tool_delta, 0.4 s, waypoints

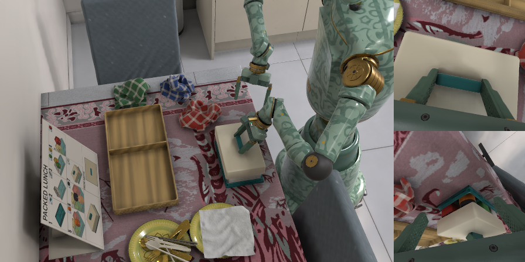R 197 1497 1319, -18 85 -50, 94 0 -34, 109. L 142 1502 1110, -54 84 -10, -17 1 99, 69. Base. Camera 1629, -1 79 61, 100 1 0

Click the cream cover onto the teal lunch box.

R500500500 L495499508501500499490
